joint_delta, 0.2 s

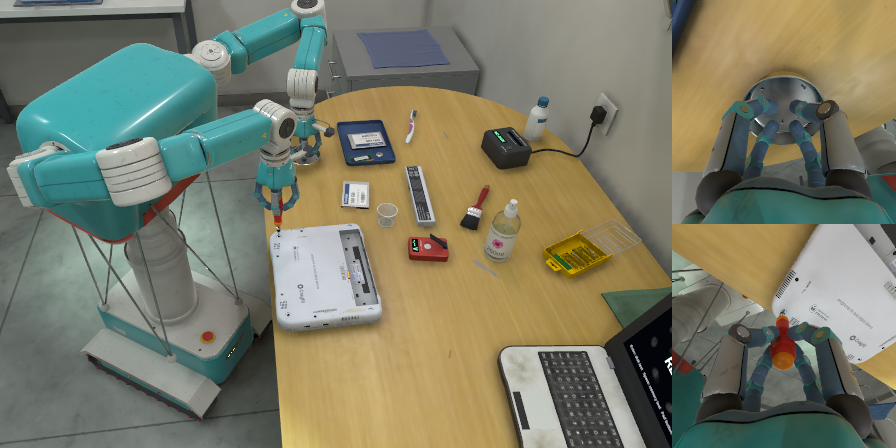R joints 122 35 -90 92 117 -81 143, 441 -20 878, 0 -1 -100, 41 -91 1, 17, tips 0 -16 122, 14 0 122, 0 14 122, -16 0 122. L joints 81 87 -70 140 -85 81 16, 332 292 775, 0 0 -100, 58 -82 0, 22, tips 0 18 123, 18 0 123, 0 -18 123, -18 0 123. Torso joints 250. Base. Camera 921 -764 1674, -30 65 -69, 90 44 3

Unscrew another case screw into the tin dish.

R499500500500499500498485t500523485i470509478m506467475r531510478 L500500500500500500500501t500501500i500500500m500500500r500500500 B500500500
